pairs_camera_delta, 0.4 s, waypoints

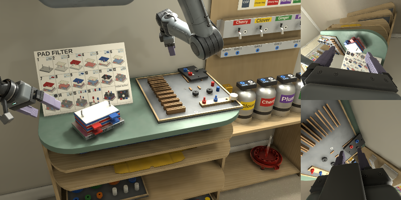R 113 -257 1461, 22 54 81, 3 -83 55, 40. L -341 28 923, 50 38 78, -86 25 43, 94. Base. Camera 735, -1 -86 -51

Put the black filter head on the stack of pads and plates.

R: position x=+91 y=+35 z=+103 rotation rx=-16.5 ry=+9.6 rz=+16.2 | L: position x=+0 y=+0 z=+1 rotation rx=+0.0 ry=+0.0 rz=+0.0 | base forward=+0 left=+0 turn_left=+0.0
